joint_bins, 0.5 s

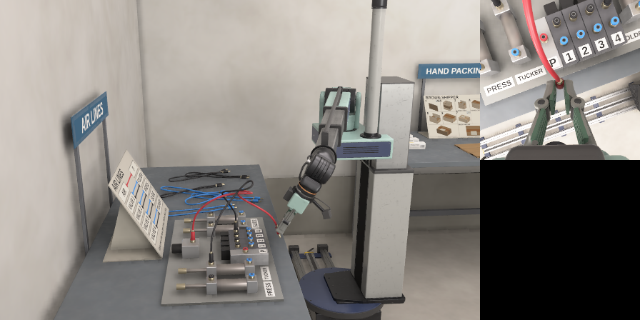R joints -72 86 208 209 -29 -87 92, 425 797 950, 46 -15 -87, -32 -95 0, 11. Torso joints 718. Base. Camera 632 2211 1591, -5 -96 -28, -100 6 -1

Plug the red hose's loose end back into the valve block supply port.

137 118 138 138 88 137 132 1 128 128 128 128
